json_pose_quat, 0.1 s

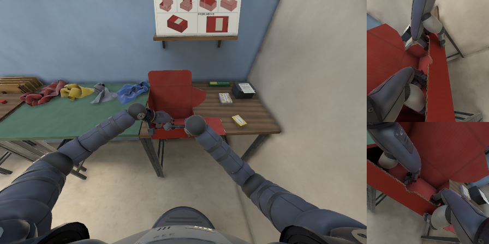R 503 -23 904, 1 -1 -100, 100 3 1, 3, tips 13 39 122, 21 58 124, 4 57 124, -12 56 121, -27 58 109. L 549 107 888, 14 7 -99, -51 86 -1, 45, tips 15 -17 125, 21 -77 126, 4 -76 125, -13 -77 121, -28 -79 109. Base. Head 1 49. Camera 124 -1 1425, 66 1 -75, 1 -100 0
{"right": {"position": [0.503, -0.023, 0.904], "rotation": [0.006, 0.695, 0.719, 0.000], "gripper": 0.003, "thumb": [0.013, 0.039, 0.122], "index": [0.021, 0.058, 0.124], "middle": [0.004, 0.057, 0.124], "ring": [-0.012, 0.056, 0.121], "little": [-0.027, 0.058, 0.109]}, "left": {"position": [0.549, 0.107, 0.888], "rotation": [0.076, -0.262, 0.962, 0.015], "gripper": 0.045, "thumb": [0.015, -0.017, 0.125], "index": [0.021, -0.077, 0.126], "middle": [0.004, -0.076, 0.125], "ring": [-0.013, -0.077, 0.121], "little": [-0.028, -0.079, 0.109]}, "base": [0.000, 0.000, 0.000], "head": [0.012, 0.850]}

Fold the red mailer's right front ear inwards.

{"right": {"position": [0.503, -0.018, 0.904], "rotation": [0.004, 0.693, 0.721, 0.001], "gripper": 0.000, "thumb": [0.018, 0.050, 0.119], "index": [0.021, 0.051, 0.122], "middle": [0.004, 0.054, 0.122], "ring": [-0.012, 0.055, 0.121], "little": [-0.027, 0.057, 0.109]}, "left": {"position": [0.549, 0.108, 0.872], "rotation": [0.070, -0.261, 0.963, 0.014], "gripper": 0.030, "thumb": [0.018, -0.023, 0.124], "index": [0.022, -0.081, 0.126]}, "head": [0.009, 0.850]}
